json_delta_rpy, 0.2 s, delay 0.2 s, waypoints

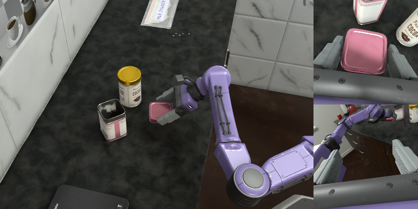R 449 -57 312, -24 96 -17, 95 20 -22, 94. L 470 551 102, 38 66 -64, 87 -50 0, 81. Camera -249 1019 1056, 58 -36 -73, -52 -86 1

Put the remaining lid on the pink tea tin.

{"right": {"position": {"x": -0.1, "y": -0.1, "z": 0.0}}, "left": {"position": {"x": 47.0, "y": 57.9, "z": 61.0}, "rotation": {"roll": -0.2, "pitch": 0.0, "yaw": 20.3}, "grip": 0.75}}
